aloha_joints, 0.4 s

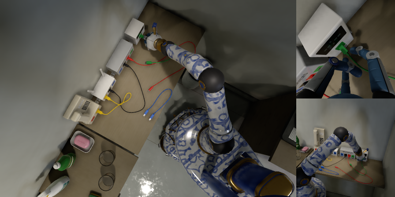R joints 21 45 13 94 -112 -2 -114, 722 -97 59, 67 2 -74, -63 -52 -58, 31, tips 0 29 102, 19 10 146, -18 10 147. Torso joints 530. Base. Camera 332 203 1360, 9 -7 -99, -64 -77 -1
[0.367, 0.793, 0.231, 1.638, -1.954, -0.034, -1.994, 0.22, 0.000, 0.029, 0.102, 0.019, 0.010, 0.146, -0.018, 0.010, 0.147, 0.530, 0.000, 0.000, 0.000]

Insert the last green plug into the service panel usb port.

[0.478, 0.649, 0.276, 1.792, -1.936, -0.236, -2.075, 0.22, 0.000, 0.029, 0.103, 0.019, 0.011, 0.146, -0.019, 0.010, 0.147, 0.529, 0.000, 0.000, 0.000]
